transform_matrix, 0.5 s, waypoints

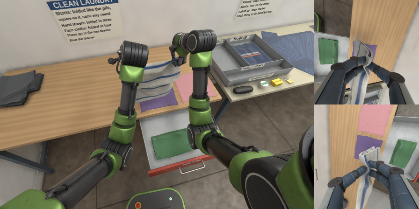R 671 -203 1241, 37 5 -93, -86 -36 -36, 1, tips 0 -9 142, 12 10 144, -12 9 144. L 645 9 1242, 37 5 -93, 91 18 37, 0, tips 0 8 142, 12 -8 144, -12 -8 144. Base. Head -10 55. Camera 104 -18 1712, 56 -10 -82, -17 -99 0
right matrix: 0.353 -0.859 0.370 0.671 -0.931 -0.362 0.047 -0.203 0.093 -0.361 -0.928 1.241; gripper: 0.001; thumb: 0.000 -0.009 0.142; index: 0.012 0.010 0.144; middle: -0.012 0.009 0.144
left matrix: -0.182 0.911 0.370 0.645 0.983 0.177 0.049 0.009 -0.021 0.372 -0.928 1.242; gripper: 0.000; thumb: 0.000 0.008 0.142; index: 0.012 -0.008 0.144; middle: -0.012 -0.008 0.144
base: 0.000 0.000 0.000
head: -0.173 0.959

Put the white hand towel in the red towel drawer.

right matrix: 0.352 -0.859 0.370 0.673 -0.931 -0.363 0.044 -0.202 0.096 -0.360 -0.928 1.242; gripper: 0.000; thumb: 0.000 0.008 0.133; index: 0.012 -0.003 0.138; middle: -0.012 -0.003 0.138
left matrix: -0.182 0.911 0.369 0.646 0.983 0.178 0.046 0.011 -0.024 0.371 -0.928 1.241; gripper: 0.001; thumb: 0.000 -0.009 0.133; index: 0.012 0.004 0.139; middle: -0.012 0.006 0.138
base: -0.050 -0.062 -0.021
head: -0.172 0.961
